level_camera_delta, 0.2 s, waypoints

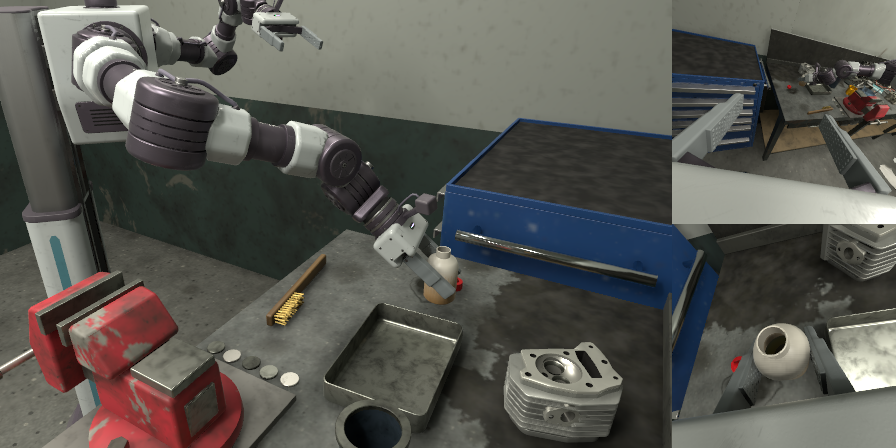R 185 434 682, 72 64 -26, -35 1 -94, 50. L -90 133 1292, 58 33 -74, -78 -4 -62, 104. Camera 1358, 0 43 90, 100 0 0

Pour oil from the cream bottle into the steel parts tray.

R487469477514511495491 L499500500500500500500
